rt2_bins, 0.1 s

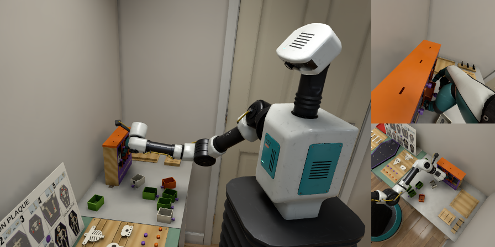R 496 -623 156, 42 -14 -90, -32 -95 0, 35, tips 15 12 124, 15 81 125, 6 44 67, -10 42 58, -22 40 53. Base. Camera 447 611 831, -18 -90 -39, -98 18 5

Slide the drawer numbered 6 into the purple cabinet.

0 127 128 128 128 128 128 164 128 128 128 127 127 128 128 127 130 128 129 127 127 128 126 128 128 128
